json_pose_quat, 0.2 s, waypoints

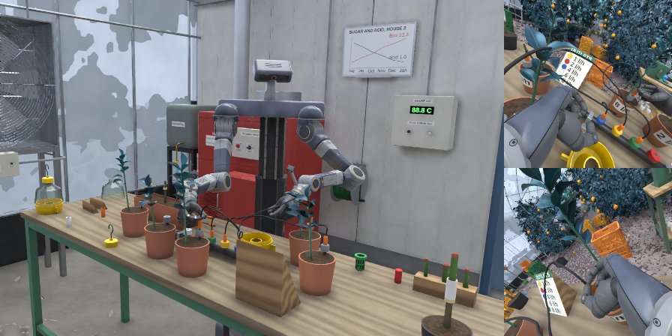R 751 -113 183, 44 84 -32, 88 -47 0, 0, tips 18 38 107, 19 52 109, 7 43 69, -10 40 62, -21 39 56. L 582 97 172, 25 -80 -55, -95 -30 0, 13, tips 17 -27 107, 17 -67 108, 7 -44 74, -10 -40 66, -21 -39 59. Base. Camera 2078 326 624, -97 -19 -18, -20 98 3
{"right": {"position": [0.751, -0.113, 0.183], "rotation": [0.302, -0.695, -0.419, -0.500], "gripper": 0.000, "thumb": [0.018, 0.038, 0.107], "index": [0.019, 0.052, 0.109], "middle": [0.007, 0.043, 0.069], "ring": [-0.010, 0.040, 0.062], "little": [-0.021, 0.039, 0.056]}, "left": {"position": [0.582, 0.097, 0.172], "rotation": [0.283, 0.709, -0.519, 0.384], "gripper": 0.013, "thumb": [0.017, -0.027, 0.107], "index": [0.017, -0.067, 0.108], "middle": [0.007, -0.044, 0.074], "ring": [-0.010, -0.040, 0.066], "little": [-0.021, -0.039, 0.059]}, "base": [0.000, 0.000, 0.000]}

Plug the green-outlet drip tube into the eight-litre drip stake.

{"right": {"position": [0.748, -0.114, 0.177], "rotation": [0.302, -0.696, -0.419, -0.500], "thumb": [0.022, 0.064, 0.087], "index": [0.025, 0.028, 0.087], "middle": [0.007, 0.043, 0.066], "ring": [-0.010, 0.040, 0.060], "little": [-0.020, 0.040, 0.054]}, "left": {"position": [0.582, 0.098, 0.172], "index": [0.017, -0.068, 0.108]}}
